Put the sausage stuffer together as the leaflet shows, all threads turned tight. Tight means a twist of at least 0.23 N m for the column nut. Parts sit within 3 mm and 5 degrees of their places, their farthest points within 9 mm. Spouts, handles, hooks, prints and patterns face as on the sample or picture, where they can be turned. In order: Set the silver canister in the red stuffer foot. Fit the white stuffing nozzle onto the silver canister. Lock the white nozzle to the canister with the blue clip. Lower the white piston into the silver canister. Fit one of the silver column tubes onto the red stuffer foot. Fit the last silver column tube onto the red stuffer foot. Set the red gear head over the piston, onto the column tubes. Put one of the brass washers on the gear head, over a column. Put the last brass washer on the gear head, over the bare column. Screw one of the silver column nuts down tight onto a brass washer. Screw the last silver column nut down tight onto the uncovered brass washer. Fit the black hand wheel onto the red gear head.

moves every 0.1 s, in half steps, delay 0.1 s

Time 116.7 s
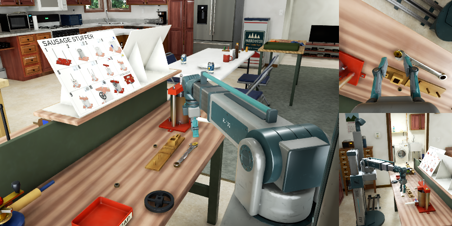C522 R527636532509599507501507400041e528579503

R498502501500548507500
R498502501502550506500
R498502501502550506500
R498500501500548504500
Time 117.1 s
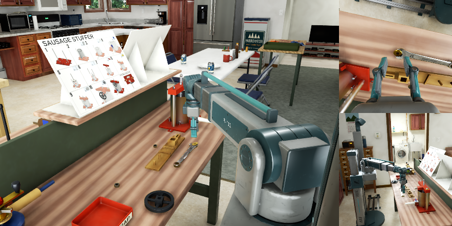C522 R526636532507600505474507404041e528579504

R498500501499548506500
R500500500499548506500
R500502500499548506500
R500502500499548506500
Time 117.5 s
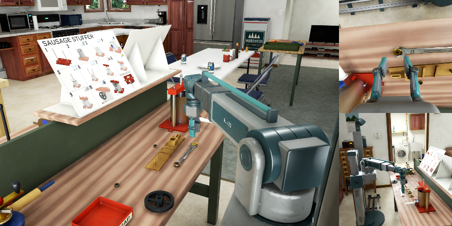C522 R526636532505600504449506414041e529579505

R500502500499548506500
R500502500499548506500
R500502500499548506500
R498502501499548506500
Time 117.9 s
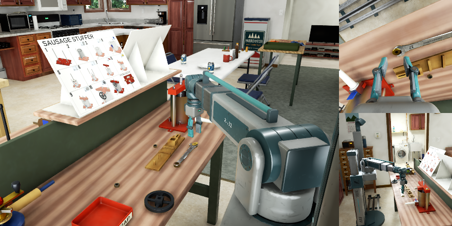C522 R526636532503600502427503431041e530579506

R498502501498548504500
R500502500498546504500
R500504500498536501500
R500506500498526501500
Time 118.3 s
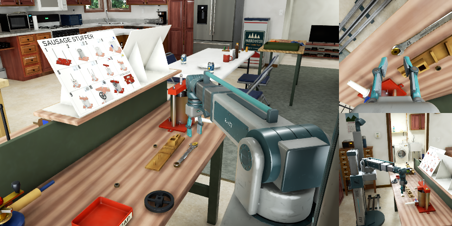C522 R526637532501600500412501453041e531579507

hold
hold
R500502500
hold
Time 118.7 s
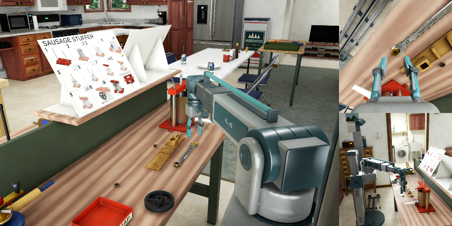C522 R526637532500600500408500460041e531580507

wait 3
R500502500500496500500
R500502500498488501497
R500504500497474499500
R500506500496462500500
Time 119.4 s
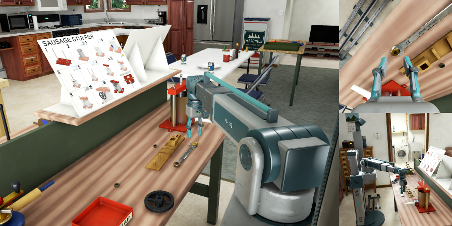C522 R526638532500600499410500457040e531580508

R503508501494454499500
R503508501493452500500
R503508501493450500500
R503510501491450501500
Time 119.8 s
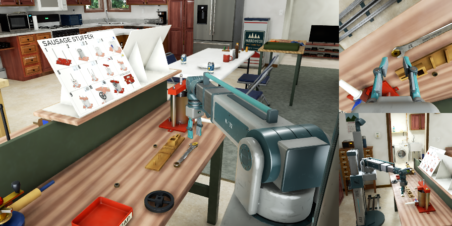C522 R526639532501600496423499436038e531581509

R500510500492450503500
R501510502492450503500
R500508500492448503500
R503508501492448503497
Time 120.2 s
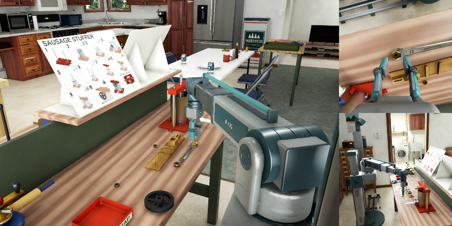C522 R527640532501600492444494418038e531582512

R503508501492448503500
R503508501493450504500
R502508499493450504500
R502508499492450505500
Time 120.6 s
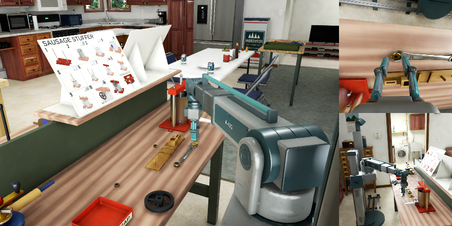C522 R527642532502599489470490405035e531584514

R501510502492450505500
R501510502492450505500
R501510502492450505500
R502510499492454505500
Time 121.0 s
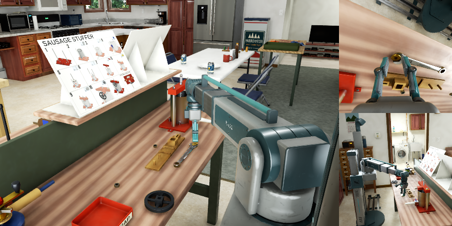C522 R527643532503599485498485401035e531585516

R502514499493462504500
R502518499495472503500
R501520497
R501520497
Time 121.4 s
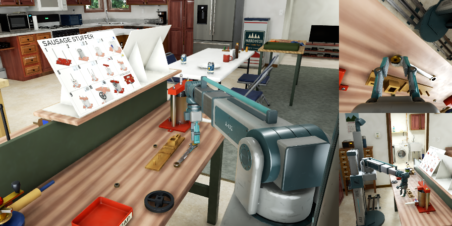C522 R528646532504598482519481404035e530587518

R501514497
hold
hold
R500500500500500500487
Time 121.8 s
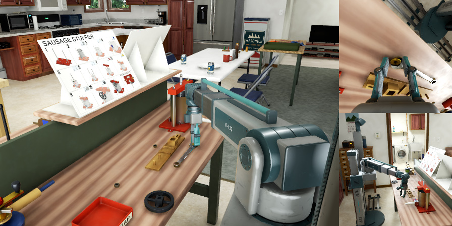C522 R528648532504598482520481404035e530589518

hold
R500500500
hold
hold
hold
